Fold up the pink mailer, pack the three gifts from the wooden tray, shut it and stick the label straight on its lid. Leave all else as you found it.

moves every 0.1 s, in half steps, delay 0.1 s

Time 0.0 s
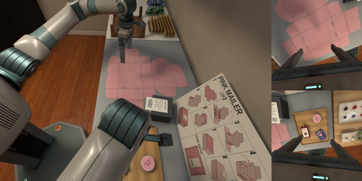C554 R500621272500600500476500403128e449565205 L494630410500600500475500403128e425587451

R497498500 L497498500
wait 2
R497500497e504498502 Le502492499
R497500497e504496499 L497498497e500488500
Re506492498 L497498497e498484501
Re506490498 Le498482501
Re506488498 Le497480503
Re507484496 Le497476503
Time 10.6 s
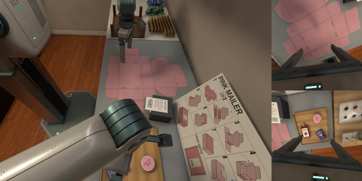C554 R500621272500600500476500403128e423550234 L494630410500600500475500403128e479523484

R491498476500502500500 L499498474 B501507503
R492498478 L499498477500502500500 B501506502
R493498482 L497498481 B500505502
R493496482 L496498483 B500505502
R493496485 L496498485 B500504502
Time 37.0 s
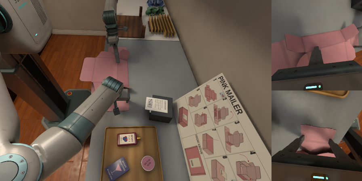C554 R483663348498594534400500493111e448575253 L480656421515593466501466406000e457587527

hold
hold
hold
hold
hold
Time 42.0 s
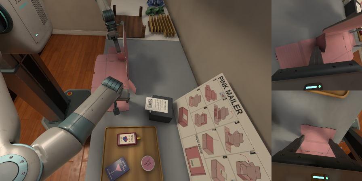C554 R483663348498594534400500493111e448575253 L483660438530581450492450414000e427591549

L517506436515500487500
L527506438508500488500e556536442
L542504444504500489500e550528448
L548502452501500492500
L540500467500500494500
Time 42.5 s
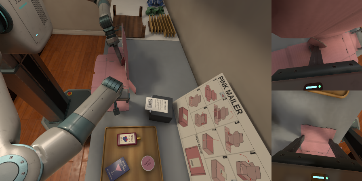C554 R483663348498594534400500493111e448575253 L487661426538582457488458410000e438600537

L519500482
L469498492509496505500
R497524500 L426498499520492515500
R498492501499500498500 L411488499528490521500
R498460501497494497496 L419478500534488521500e568498432
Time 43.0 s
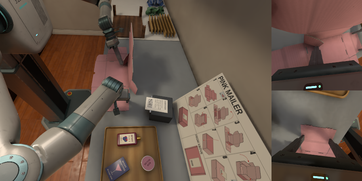C554 R483663348498594534400500493111e448575253 L483661422535587465493465407000e445604530

R497446503495482491500 L437468503538486520500e585486418
R498442504493470485497 L451462504538488518500
R495456504489460481500 L465470505530492511500
R497466505489456481496 L480482504519496507500
R498470507489456481500
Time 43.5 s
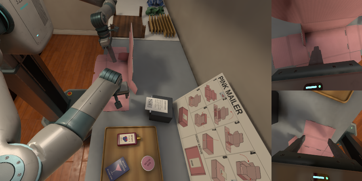C554 R483654349500596529404508474100e449571254 L474655423527595486502485401000e459601516

R498474507489458481500
R498480507491470486500
hold
hold
R497498500499498498500
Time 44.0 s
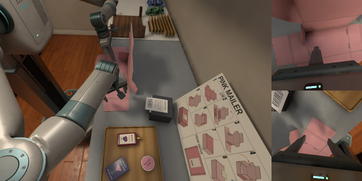C554 R483651350503597525412514455100e452569255 L473655423526596488503487401000e460601515

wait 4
L497498503
hold
L495498504
hold
hold
